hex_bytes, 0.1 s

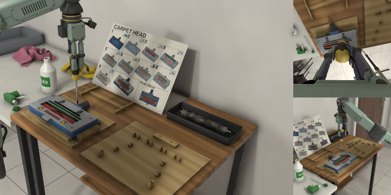R -232 464 1077, 0 100 0, 58 -1 -81, 31. Base. Camera 706, 2 48 87, 100 -4 0

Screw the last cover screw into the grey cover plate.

80D7377F48057FA53FD19800800800
